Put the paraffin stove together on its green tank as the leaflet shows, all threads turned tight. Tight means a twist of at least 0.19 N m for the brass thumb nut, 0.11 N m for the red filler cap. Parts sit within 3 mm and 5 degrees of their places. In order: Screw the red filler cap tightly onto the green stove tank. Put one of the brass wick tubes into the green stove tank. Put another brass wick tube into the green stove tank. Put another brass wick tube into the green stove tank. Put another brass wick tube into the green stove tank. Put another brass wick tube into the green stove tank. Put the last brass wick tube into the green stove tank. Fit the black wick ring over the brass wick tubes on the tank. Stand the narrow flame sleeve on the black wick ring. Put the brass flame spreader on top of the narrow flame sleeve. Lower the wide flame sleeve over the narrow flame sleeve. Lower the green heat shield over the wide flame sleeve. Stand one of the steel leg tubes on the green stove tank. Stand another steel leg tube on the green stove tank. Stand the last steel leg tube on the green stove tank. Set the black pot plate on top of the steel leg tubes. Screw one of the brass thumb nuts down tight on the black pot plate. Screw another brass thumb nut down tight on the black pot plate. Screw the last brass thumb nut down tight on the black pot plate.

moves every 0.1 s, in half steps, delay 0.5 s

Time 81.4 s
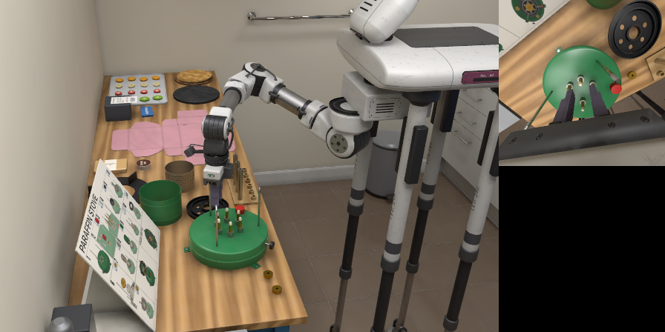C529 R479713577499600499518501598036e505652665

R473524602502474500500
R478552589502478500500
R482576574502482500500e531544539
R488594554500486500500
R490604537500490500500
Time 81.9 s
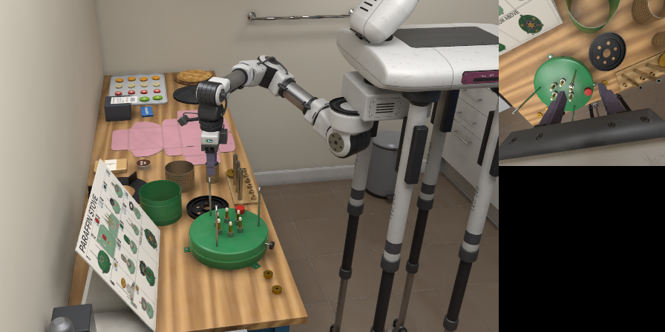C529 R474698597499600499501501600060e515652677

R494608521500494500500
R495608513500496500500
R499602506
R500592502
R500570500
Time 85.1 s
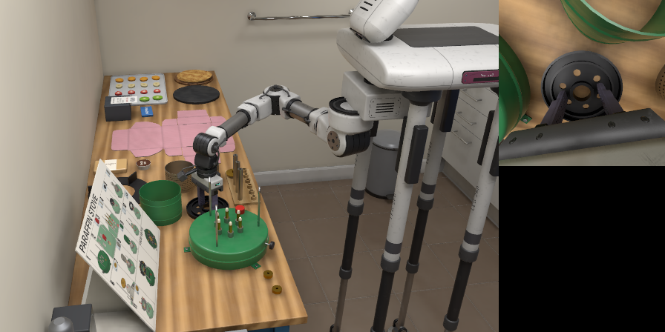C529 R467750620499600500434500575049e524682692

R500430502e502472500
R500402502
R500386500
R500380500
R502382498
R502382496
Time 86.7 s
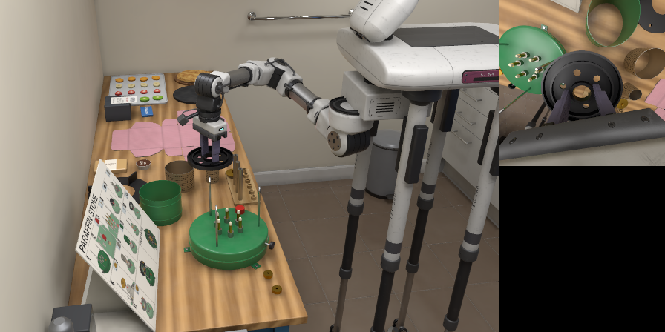C529 R473697609499600500434499575042e521655684

R528542430e450534453
R516568460e457558475
R506586483
R502590496
R502578500
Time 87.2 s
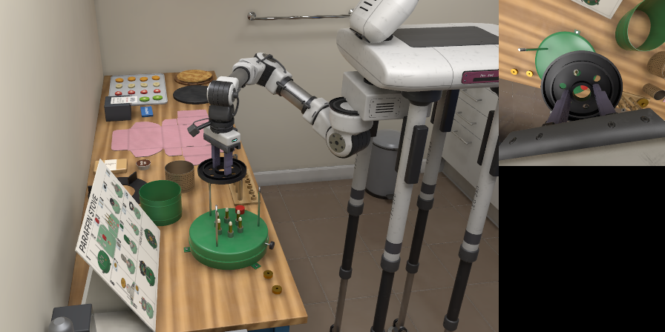C529 R485695580499600500434499575042e508646666

R500558502
R500534500
hold
R500502500
hold
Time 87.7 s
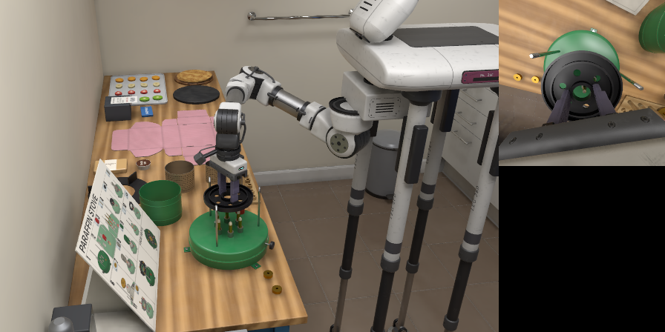C529 R488713572499600500434500575042e501659663

hold
R500512500
R500524500
R500530500
R500528500
R500526500
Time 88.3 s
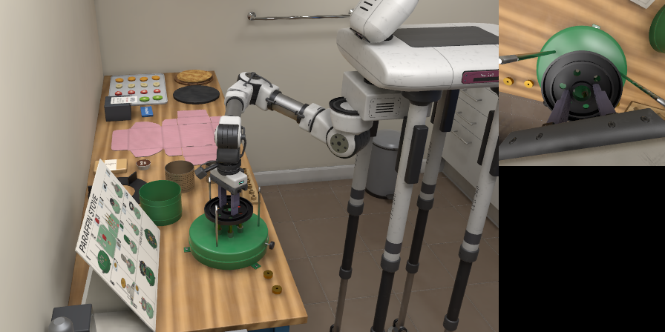C529 R488719572499600499434500575042e500661663

R500526500
R502526500
R500522500
R500514500
hold
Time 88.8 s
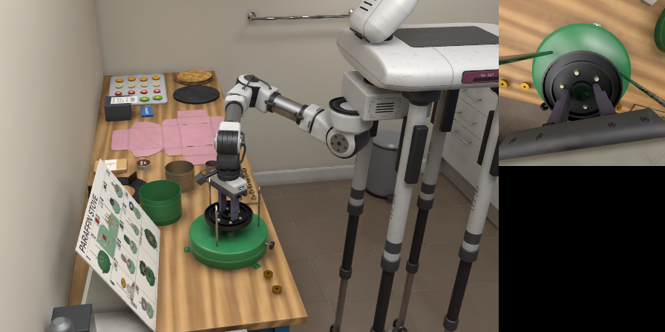C529 R487725572499600499434500575042e500664663

hold
R500500500500500500524
hold
hold
hold
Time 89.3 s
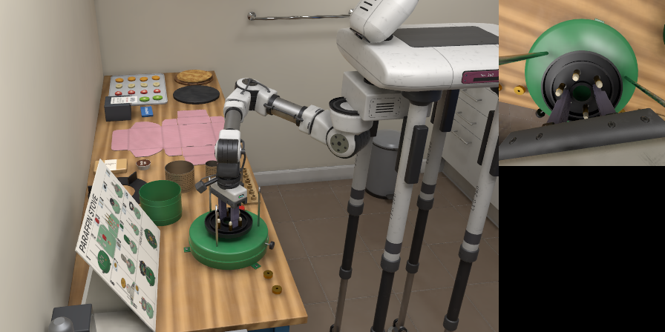C529 R488731572499600499434500575042e499666663

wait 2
R500496500
R500478500
R500454500
R500432500
R500416500
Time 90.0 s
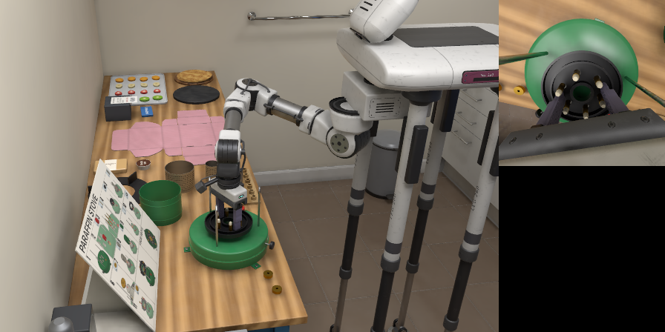C529 R488731572499600499434500575066e499666663

R500400500
R500392504
R496408519500504500500
R492438539500508500500
R486480568500514500500
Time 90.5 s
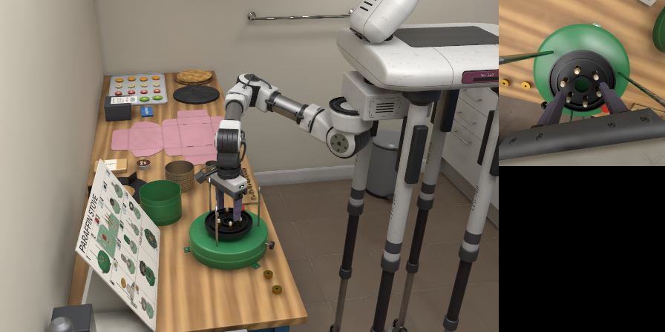C529 R488718572499600499434500575066e501660663

R480512593500518500500
R478532607500520500500
R478538611500522500500e567524579
R479538613502524500500e569526573
R479538613502524500500e570528567
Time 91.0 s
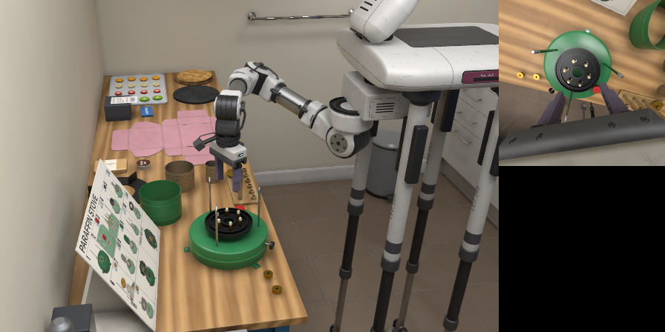C529 R486700579499600499438500578066e507653668

R477538613500522500500e569534561
R477538613500522500500e571530554
R477536613500522500500
R476536611502522500500
R476538611502522500500
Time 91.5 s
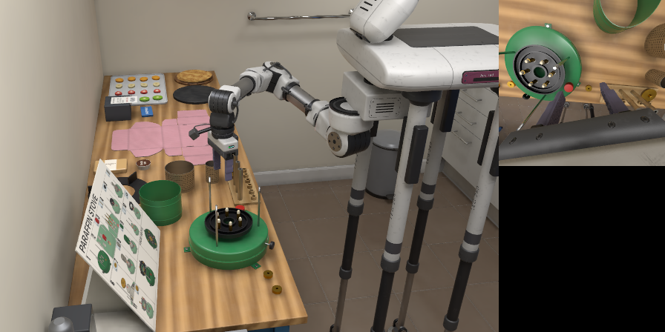C529 R480708607499600500454500589066e523660687

R476538611502524500500
R479538613500524500500
R478536611500522500500
R480536607500520500500
R481532597502518502500
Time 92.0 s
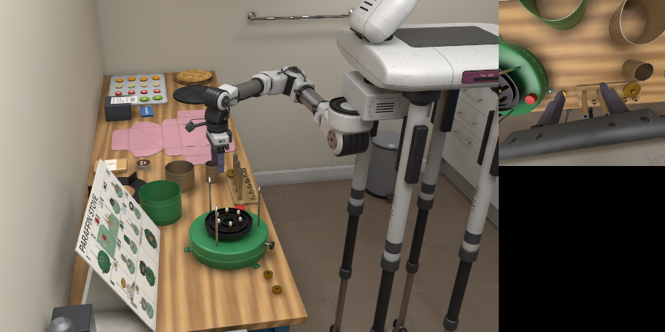C529 R474718635499600500472500596066e539668699

R486524574502516502500
R490516549502510500500
R495508523500504500500
hold
hold
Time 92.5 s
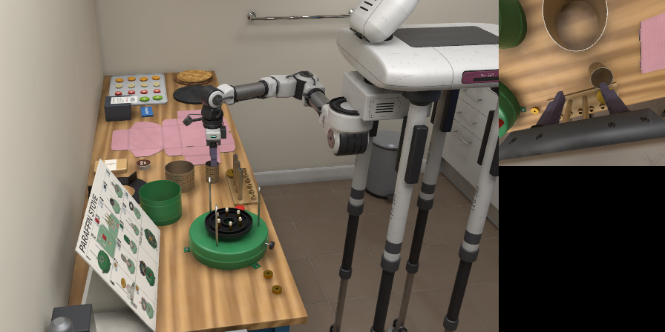C529 R469726660499600499489501599066e549673703

hold
R500524498
R500548498
R502558498
R500548500
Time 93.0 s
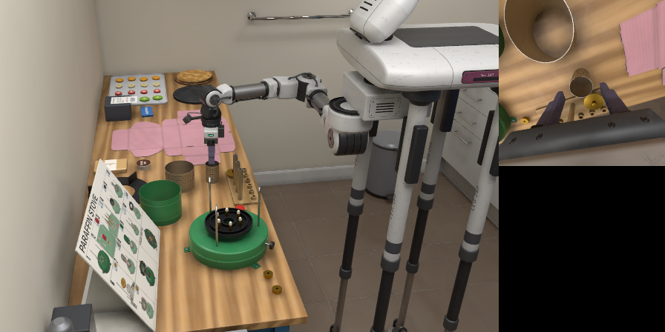C529 R467729669499600500495500600066e552675704

R500528500500502500500
hold
R500500500
hold
hold
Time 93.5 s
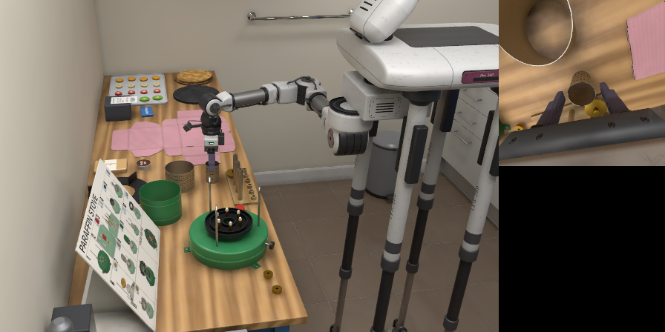C529 R467738668499600500495500600066e552679704

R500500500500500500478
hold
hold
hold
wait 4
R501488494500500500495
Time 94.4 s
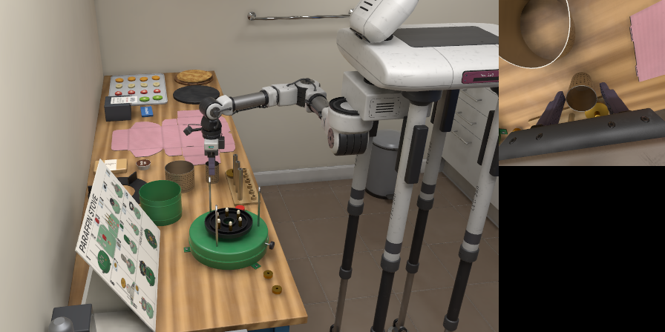C529 R467740668499600500496500600053e552680704

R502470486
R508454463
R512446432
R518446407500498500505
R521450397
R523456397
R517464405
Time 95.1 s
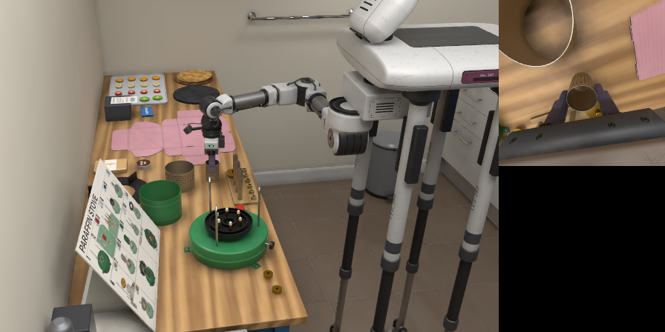C529 R468737667499600500496500600049e552679704

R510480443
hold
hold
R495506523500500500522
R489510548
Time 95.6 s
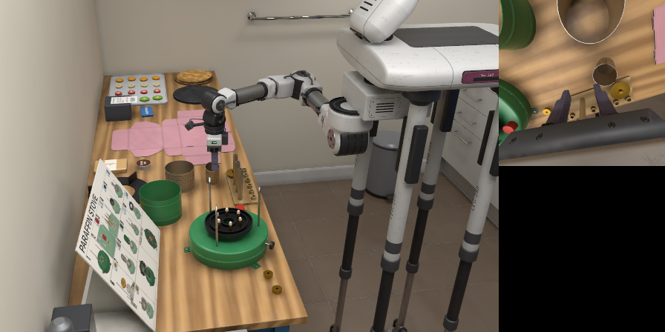C529 R473724643499600500495500600044e543670700

R485518580
R481522599
R478524605
R479522595
R484516572500500500500
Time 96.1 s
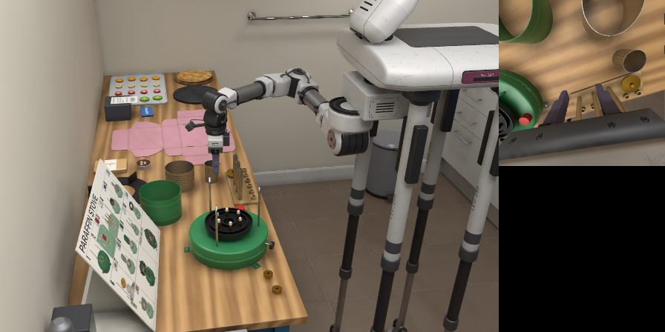C529 R473723641499600500495500600065e543670701

R492510549
R497504523
R499502508
hold
hold
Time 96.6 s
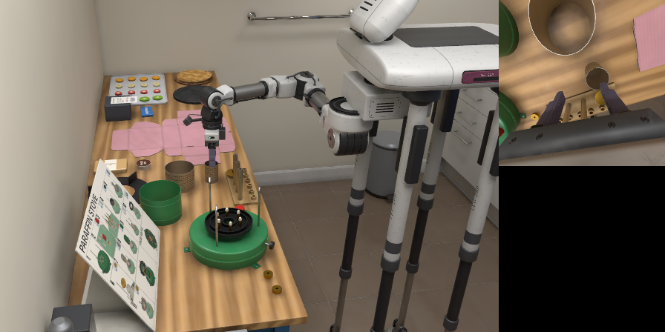C529 R468728664499600500495500600066e551674704

hold
R498524500
R498548500
R498558500
R500548498
R500528498
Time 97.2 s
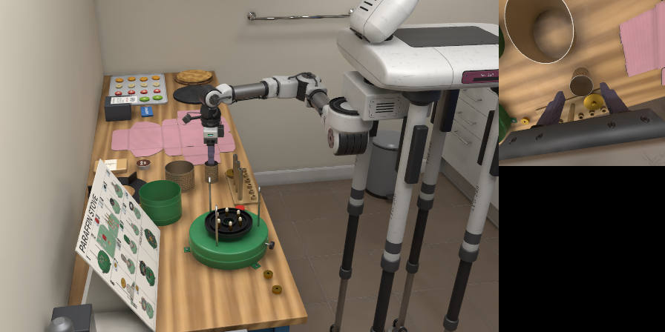C529 R467729669499600500495500600066e552674704

hold
hold
hold
R500500500500500500476
hold
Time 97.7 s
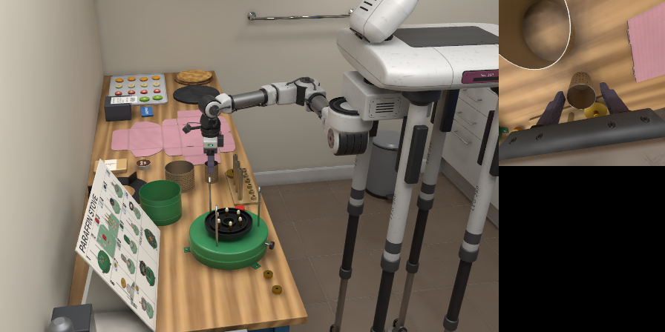C529 R467740669499600500495500600066e551680704

hold
hold
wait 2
R502488496
R504470485500500500492
R508452463
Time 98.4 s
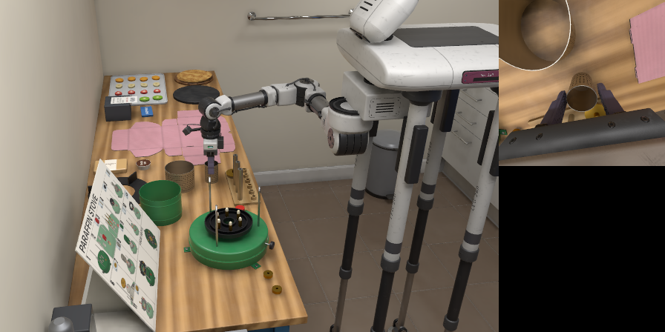C529 R467740669499600500495500600049e551680704

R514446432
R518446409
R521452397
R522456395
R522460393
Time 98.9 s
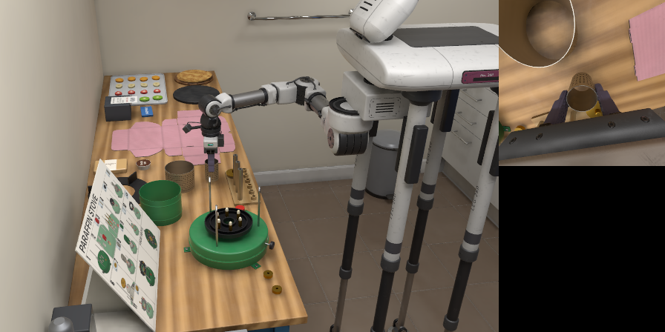C529 R467735665499600500495500600049e551677704

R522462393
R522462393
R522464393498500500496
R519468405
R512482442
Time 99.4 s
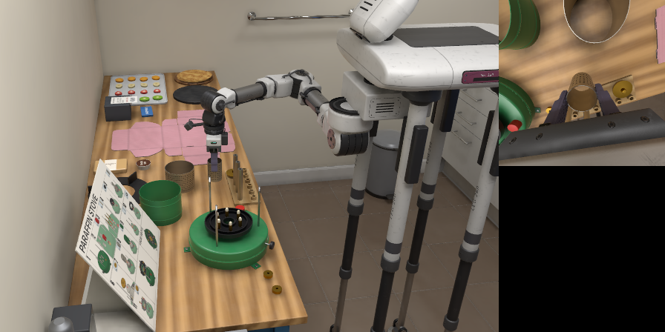C529 R473723641499600500495500600050e542669700

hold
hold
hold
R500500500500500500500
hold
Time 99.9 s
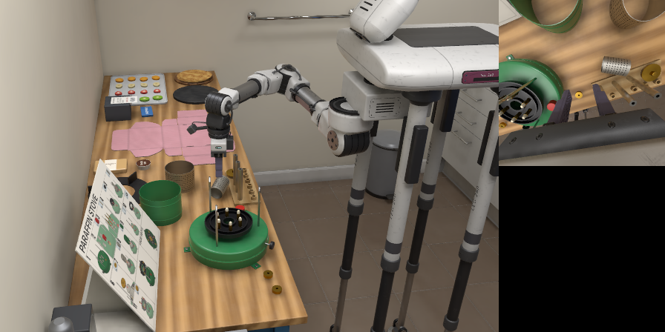C529 R478715618499600500495500600041e531664694

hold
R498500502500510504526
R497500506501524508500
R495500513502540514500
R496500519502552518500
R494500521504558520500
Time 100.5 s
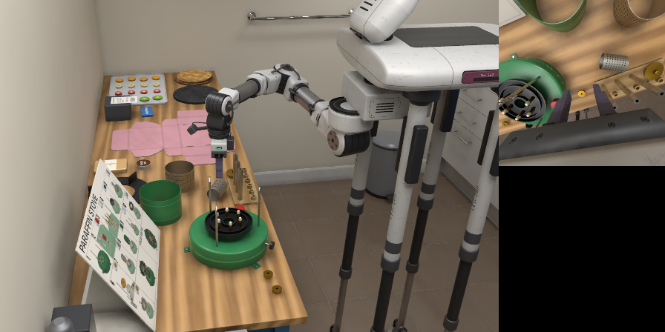C529 R478715617499600500495500600042e530663693

R494500521506560519500
R492500519508560517500
R494498519510562517500
R494498519512560517500
R494500519514560515500e481468478
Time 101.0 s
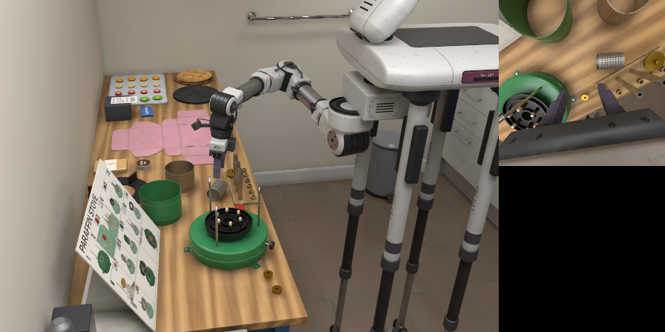C529 R477715620489599502525500597068e534659694

R492500519515560512500e465498480
R492502519515560510500e459504476
R494504519517558510500e461494472
R494502519519556508500
R494504519519556506500
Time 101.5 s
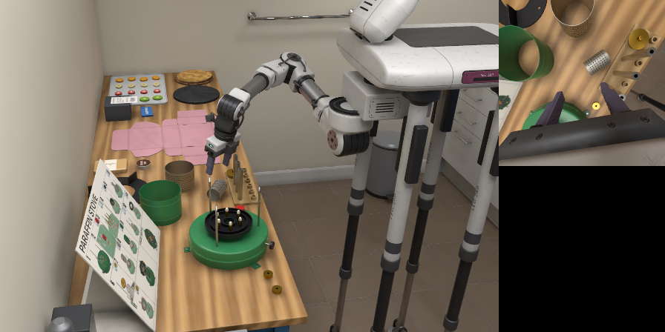C529 R475715625480596519570501572068e534651691

R494508519519556504500
R494512517518556502500
R494516517518554502500e461488458
R494522517516552500500e465492462
R496530515516546498500e466508470
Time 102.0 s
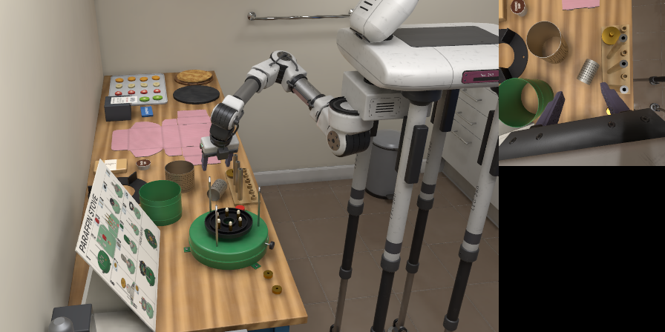C529 R474716630487590541596500529068e524649683

R497546510510534497500
R499560506506520497500
R498568504
R500570500
R500560500
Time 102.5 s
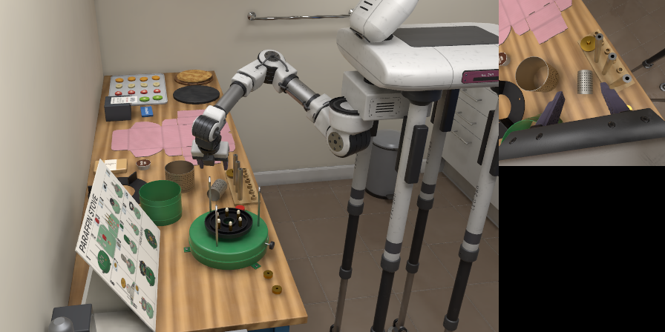C529 R472720634509583555598501482068e514647674

R500546498
R500526498
hold
hold
hold
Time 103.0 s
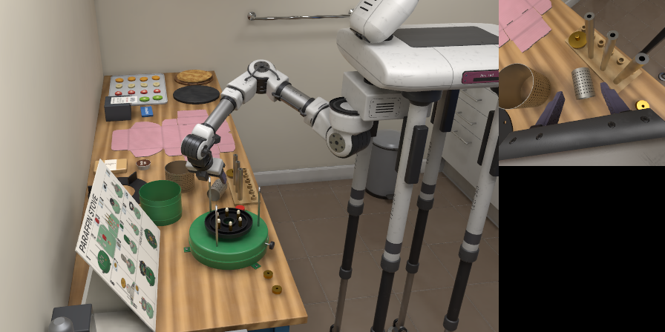C529 R472735635518580557595500470068e509657673

R503508508
R506518513
R506524519
R506524519
R508524519502498500500
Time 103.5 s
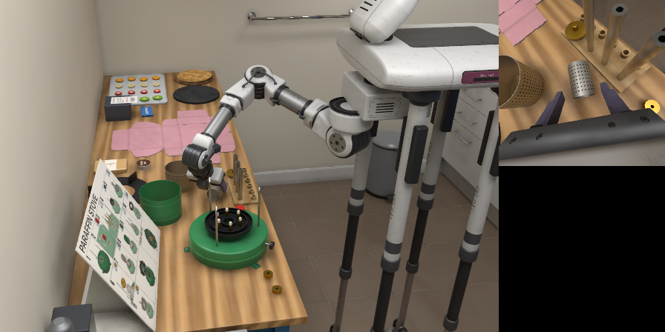C529 R472740635518581557595500470068e508659672

R508522517
R506522517
R504520516
R503512510
hold
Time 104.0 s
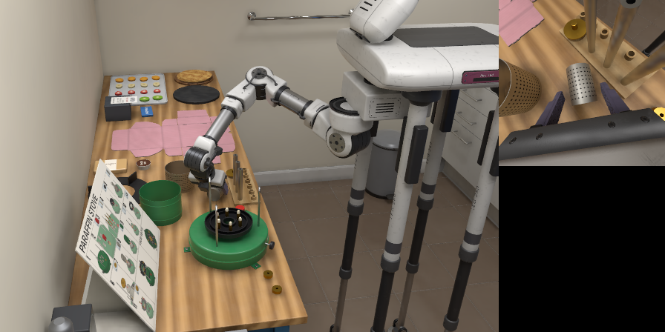C529 R473745639517580557595500470068e509661675

R500500500
hold
hold
R500500500500500500460
R500500500500500500460
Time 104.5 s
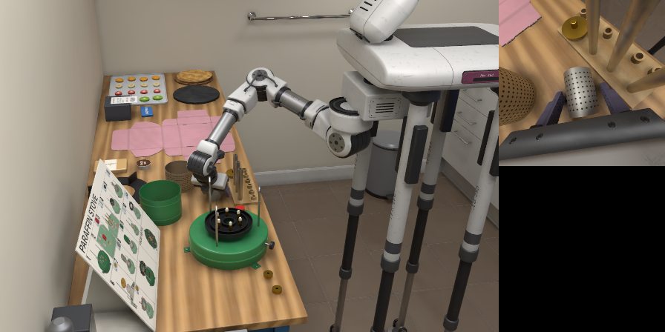C529 R474749642517580557596501471068e510662676

R500500500500500500460
hold
R500500500500500500460
R500500500500500500490
R500500500500500500490
R500500500500500500490
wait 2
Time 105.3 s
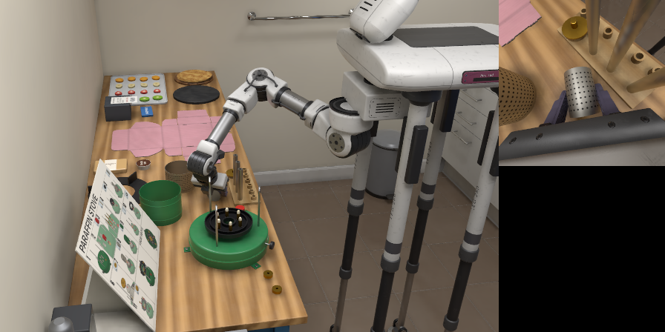C529 R474749642517580557596501471048e510662676

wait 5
R502500500
hold
hold
hold
R500478500
R500454500
R498432502496500502500
R498428504492500503500
R497440510477500507500
R496458517461500510500e580490565
R493474523447500516500e602514583
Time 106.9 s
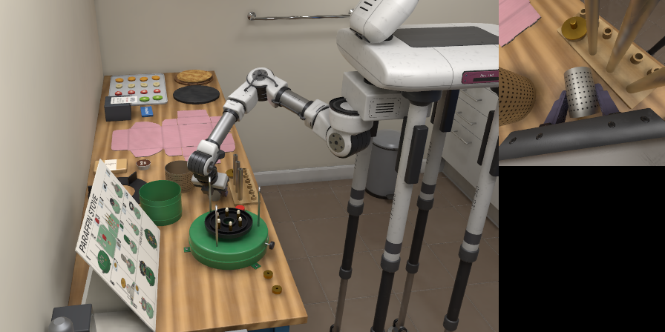C529 R474748642517580557596500471048e510661677

R491484525442500519500e610534584
R491492525440500519500
R493496525440502519500
R491498525440502519500
R491500525440500519500
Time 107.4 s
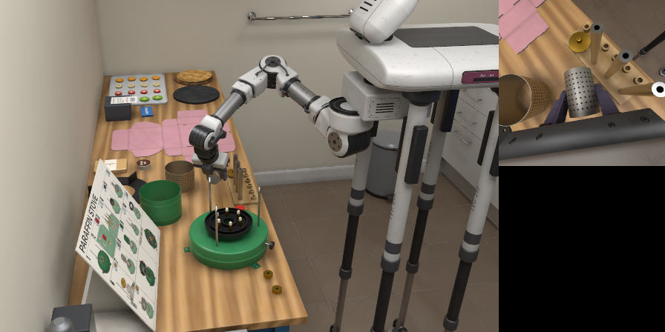C529 R474732645512591541596501471048e527654688

R491502525440500519500
R491506525440500519500
R491508525440500519500
R491514525440500519500
R491522523444502518500
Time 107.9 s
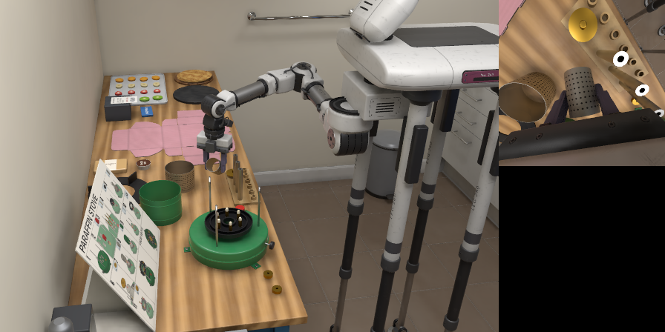C529 R471730651496599490595501470048e554671704

R492530521447500516500
R496540515461500512500
R497544508475500507500
R498530502488500503500
hold
